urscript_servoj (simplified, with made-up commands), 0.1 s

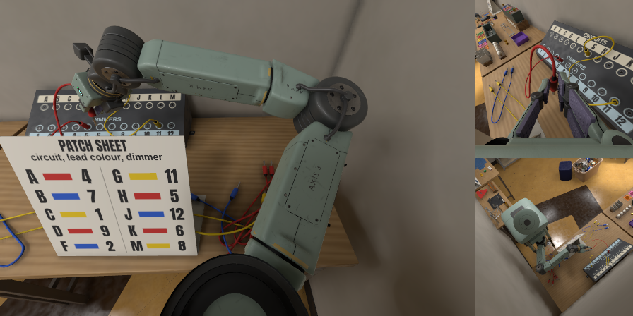R joints 37 108 -68 118 -91 50 48, 661 352 1066, 39 73 -56, 78 -58 -21, 15. Torso joints 583. Base. Head -2 47. Camera 236 -3 1313, 68 -2 -73, -4 -100 0
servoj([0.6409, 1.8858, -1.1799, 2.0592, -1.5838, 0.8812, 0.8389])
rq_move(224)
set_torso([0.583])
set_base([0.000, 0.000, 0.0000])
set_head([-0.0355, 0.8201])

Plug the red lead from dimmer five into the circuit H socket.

servoj([0.6177, 1.8580, -1.2241, 2.0701, -1.8522, 0.7941, 0.8520])
rq_move(255)
set_torso([0.584])
set_base([0.000, 0.000, 0.0002])
